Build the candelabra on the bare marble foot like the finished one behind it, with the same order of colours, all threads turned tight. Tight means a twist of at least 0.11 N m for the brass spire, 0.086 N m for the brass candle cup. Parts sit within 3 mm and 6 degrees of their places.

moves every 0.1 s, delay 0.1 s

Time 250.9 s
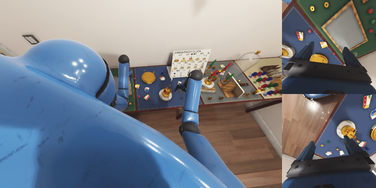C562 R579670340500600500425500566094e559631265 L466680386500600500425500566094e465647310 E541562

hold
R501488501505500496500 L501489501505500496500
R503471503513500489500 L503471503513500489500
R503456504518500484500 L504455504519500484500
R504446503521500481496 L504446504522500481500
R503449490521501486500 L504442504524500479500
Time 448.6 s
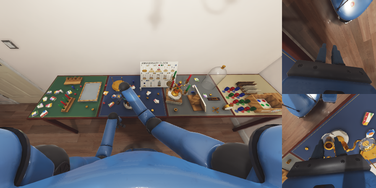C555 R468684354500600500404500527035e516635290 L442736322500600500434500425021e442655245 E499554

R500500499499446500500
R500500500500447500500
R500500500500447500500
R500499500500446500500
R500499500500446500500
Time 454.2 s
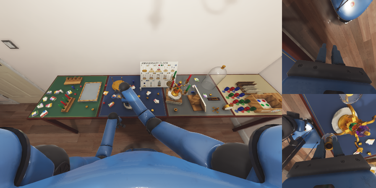C555 R468684354500600501542499591026e516635290 L442736322500600500434500425021e442655245 E499554

R500501499499531500500
R500500499499510500500
R500500500499502500500
hold
R500500500499500500510
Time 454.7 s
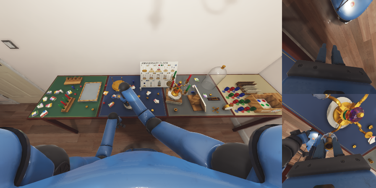C555 R468684354500600500566500575026e516635290 L442736322500600500434500425021e442655245 E499554

R500500500499500500509
hold
hold
R500499500500496500500
R500499499500477500500
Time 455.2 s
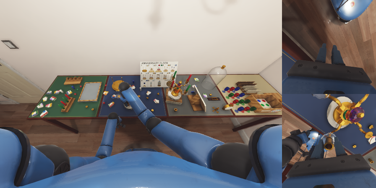C555 R468684354500600500564500577035e516634290 L442736322500600500434500425021e442655245 E499554

R500500499500456500500
R500500500500448500500
R500500500500447500500
R500499500500446500500
R500500500500446500500
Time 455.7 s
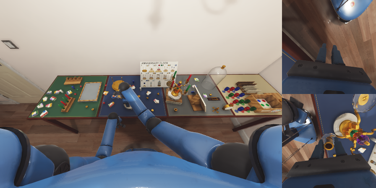C555 R468684354500600500475500597035e516634290 L442736322500600500434500425021e442655245 E499554

R500500500500447500500
R500500500499446500500
R500499500499446500500
R500499500500447500500
R500500500500447500500
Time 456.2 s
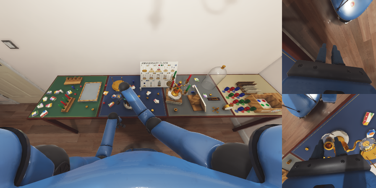C555 R468684354500600500404500528035e516634291 L442736322500600500434500425021e442655245 E499554

R500500499500446500500
R500499499500446500500
R500500500500446500500
R500500500500446500500
R501500500500446500500
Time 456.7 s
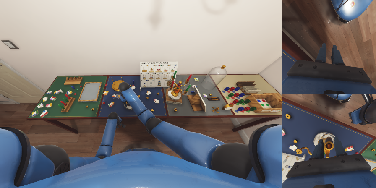C555 R468684354500600500428500431035e516635290 L442736322500600500434500425021e442655245 E499554

R501500500500447500500
R500500500500447500500
R500499500500446500500
R500499500500446500500
R500500500500447500500
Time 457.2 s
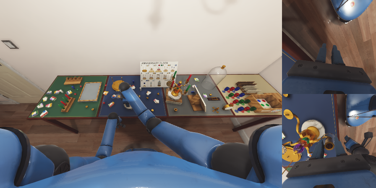C555 R468684354500600500522500403035e516635290 L442736322500600500434500425021e442655245 E499554

R500500499500447500500
R500500500500446500500
R500500500500446500500
R500499500500446500500
R500499500500450500500
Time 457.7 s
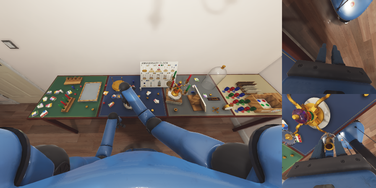C555 R468684354500600500595500469035e516634290 L442736322500600500434500425021e442655245 E499554

R500500500500469500500
hold
hold
R500499499500500500487
hold
R500500500
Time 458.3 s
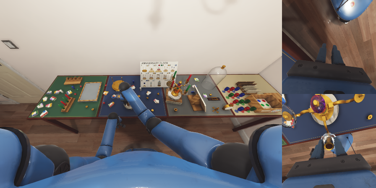C555 R468684354500600500600500497035e516634290 L442736322500600500434500425021e442655245 E499554

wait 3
R500500500500500500496
hold
hold
R500500500500523500500
R500500500500546500500
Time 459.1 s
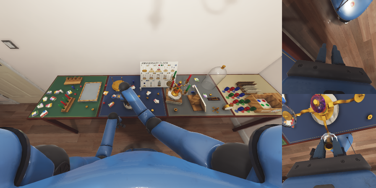C555 R468684354500600500598500482026e516634291 L442736322500600500434500425021e442655245 E499554

R500500500500553499500
R501500500500554499500
R501500500500554499500
R501500500500554500500
R501501500500553500500
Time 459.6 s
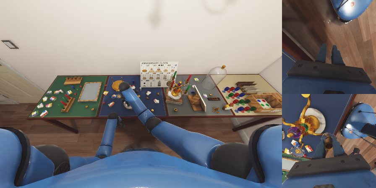C555 R468684354500600500535501406026e516635290 L442736322500600500434500425021e442655245 E499554

R501501499499554499500
R501501499499554499500
R500501499499554500500
R500501499499554500500
R500500500499553500500
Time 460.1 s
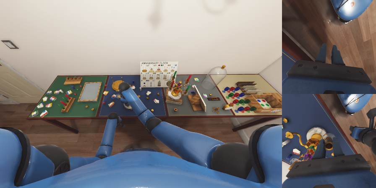C555 R468684354500600500437501422026e516635290 L442736322500600500434500425021e442655245 E499554

R500500500500553500500
R500500500500554500500
R500500500500554500500
R501500500500554500500
R501500500500554500500
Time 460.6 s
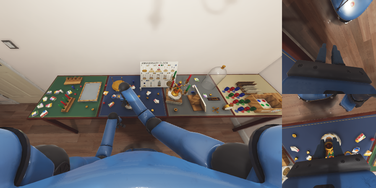C555 R468684354500600500401500515026e516635290 L442736322500600500434500425021e442655245 E499554

R501500500500554500500
R500500500500553500500
R500500500500553500500
R501500500500554499500
R501500500499554499500
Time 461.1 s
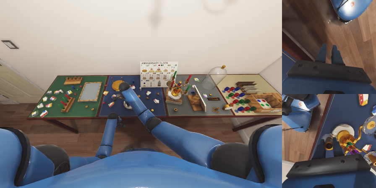C555 R468684354500600501462499592026e516635290 L442736322500600500434500425021e442655245 E499554

R500500499499554500500
R500501499500554500500
R500501499499554500500
R501501499499550500500
R501500499499531500500
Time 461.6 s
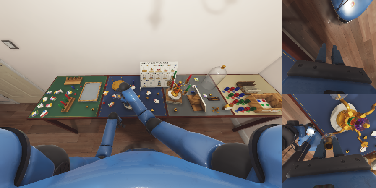C555 R468684354500600501559500581026e516635290 L442736322500600500434500425021e442655245 E499554

R500500500
hold
R500500500500500500500
hold
R500500500500500500510
R500500500500500500509
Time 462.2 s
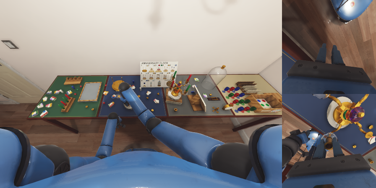C555 R468684354500600500566500575026e516635290 L442736322500600500434500425021e442655245 E499554

hold
hold
R500499500499496500500
R500499500499477500500
R500500500500457500500
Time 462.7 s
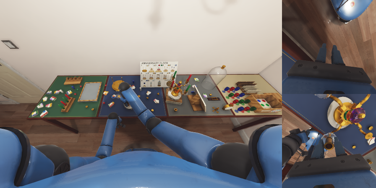C555 R468684354500600499553500585035e516634291 L442736322500600500434500425021e442655245 E499554

R500500500500448500500
R500500500500446500500
R500499500500446500500
R500499499500446500500
R500500499500446500500
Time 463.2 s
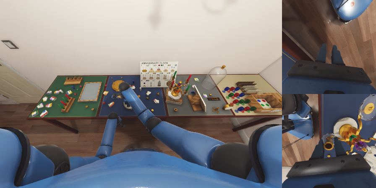C555 R468684354501600500455500589035e516634290 L442736322500600500434500425021e442655245 E499554

R500500500500447500500
R500500500500447500500
R500500500499446500500
R500500500499446500500
R500499500500446500500
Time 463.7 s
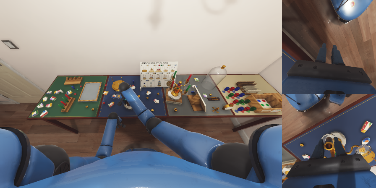C555 R468684354500600500400500508035e516634291 L442736322500600500434500425021e442655245 E499554

R500499500500446500500
R500500500500446500500
R500500500500446500500
R500500500500447500500
R500499500500447500500
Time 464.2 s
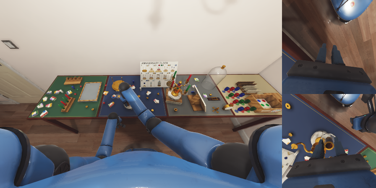C555 R468684354500600500443500418035e516634290 L442736322500600500434500425021e442655245 E499554

R500499500500446500500
R500500499500446500500
R500500499500446500500
R500500500500447500500
R500500500500447500500
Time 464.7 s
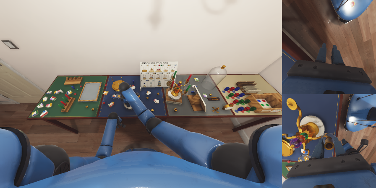C555 R468684354500600500542500409035e516635290 L442736322500600500434500425021e442655245 E499554

R500500500500446500500
R500499500500446500500
R500499500500446500500
R501500500500450500500
R501500500500469500500
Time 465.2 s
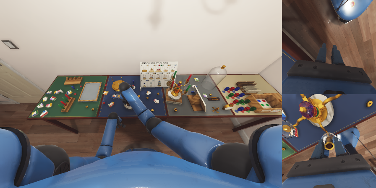C555 R468684354500600500599500488035e516634290 L442736322500600500434500425021e442655245 E499554

hold
hold
R500500499500500500487
hold
hold
R500499500
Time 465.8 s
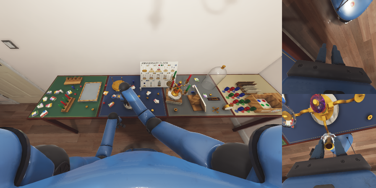C555 R468684354500600500600500497026e516635290 L442736322500600500434500425021e442655245 E499554

hold
hold
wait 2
R500500500500523500500
R500500500500546500500
R500500500500552500500
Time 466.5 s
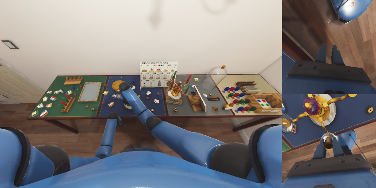C555 R468684354500600500593500463026e516635290 L442736322500600500434500425021e442655245 E499554

R500500500500553499500
R501500500500553499500
R501500500500553499500
R501500500500553499500
R501500499500553499500
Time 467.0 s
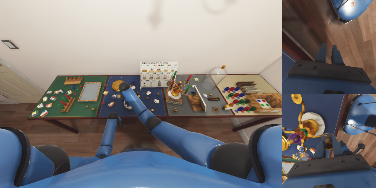C555 R468684354500600501517501401026e516635290 L442736322500600500434500425021e442655245 E499554

R501500499499553500500
R500500499499553500500
R500501499499553500500
R500501499499553500500
R500500500499553500500
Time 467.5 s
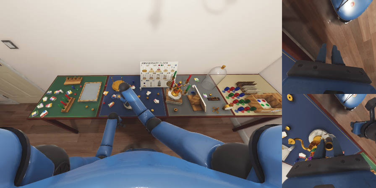C555 R468684354501600501425501434026e516635290 L442736322500600500434500425021e442655245 E499554

R500500500499553500500
R500499500500553500500
R501499500501553500500
R501500500501554500500
R501500501500554500500
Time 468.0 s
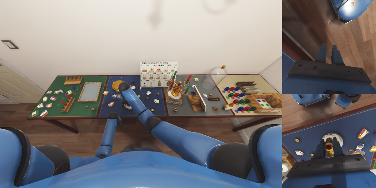C554 R468684354500600500404500529026e516635290 L442736322500600500434500425021e442655245 E499554

R502501501500554500500
R502501502500554499500
R501501501500554499500
R502501501500554499500
R502501500500554500500
